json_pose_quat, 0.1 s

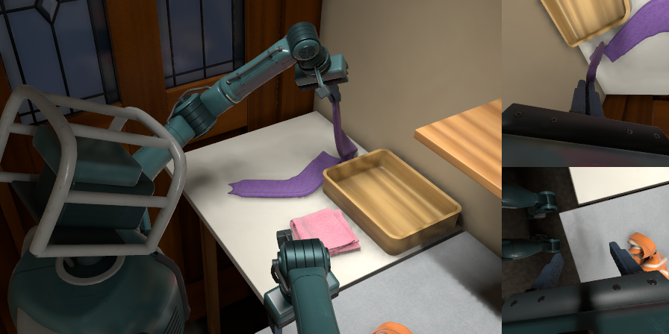R 344 -74 956, 12 25 -96, 96 21 17, 80. L 602 430 1062, 50 22 -84, -80 48 -36, 3. Base. Camera 107 -611 1731, 21 76 -61, 96 -27 0
{"right": {"position": [0.344, -0.074, 0.956], "rotation": [0.029, -0.615, -0.776, -0.135], "gripper": 0.080}, "left": {"position": [0.602, 0.430, 1.062], "rotation": [0.283, -0.509, 0.812, -0.045], "gripper": 0.003}, "base": [0.000, 0.000, 0.000]}

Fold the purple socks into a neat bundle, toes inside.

{"right": {"position": [0.344, -0.075, 0.956]}, "left": {"position": [0.568, 0.406, 1.026], "rotation": [0.212, -0.531, 0.819, -0.039], "gripper": 0.005}}
